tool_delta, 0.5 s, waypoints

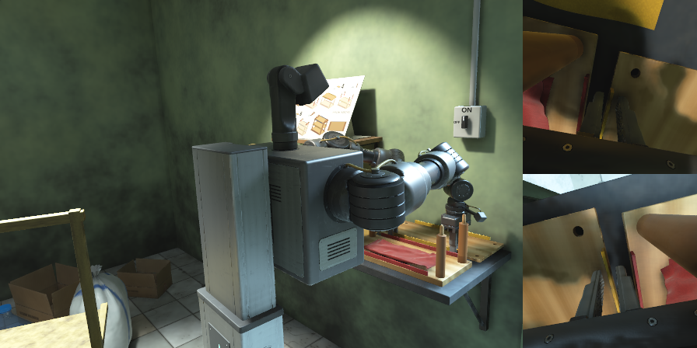R 624 529 1197, 0 100 0, -79 0 -61, 18. L 479 529 1385, 0 100 0, 79 0 61, 18. Base. Camera 1368, -1 19 98, 100 6 0

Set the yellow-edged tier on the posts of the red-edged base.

R499500507500500500497 L500500507500500500497 B500500500
